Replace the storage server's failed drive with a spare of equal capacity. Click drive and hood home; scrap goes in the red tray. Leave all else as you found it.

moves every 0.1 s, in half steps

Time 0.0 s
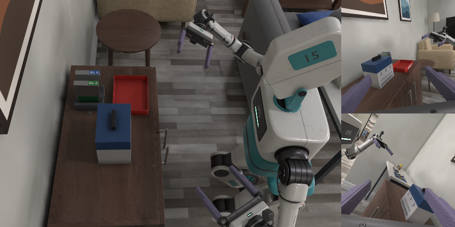C554 R551745496481507402411457514128e624784555 L561743361447513584584499554128e628802315

hold
R500496500 L500496500
R500488500e500488500 L500488500e500488500
R500474500e500474500 L500474500e501474502
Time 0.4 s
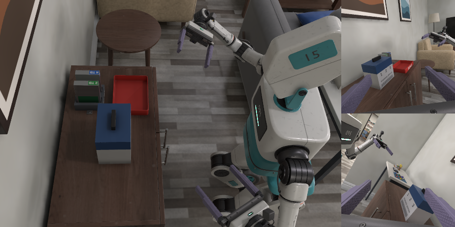C554 R551743496481507402411457514128e624783555 L561741361447513584584499554128e628801315

R500462500e500462500 L500462500e501462502
R500454500e498456501 L500454500e499456498
R500448500e498452504 L500448500e496452493
R500454500e499456503 L500454500e497456495
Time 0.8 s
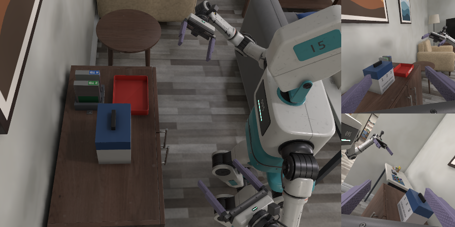C554 R551734496481507402411457514128e624773555 L561731361447513584584499554128e627791314

R500460500e500460500 L500460500e500460500
R500460500e500462500 L500462500e501460502
R500460500e500460500 L500460500e500460500
R500462500e500462500 L500462500e501462502
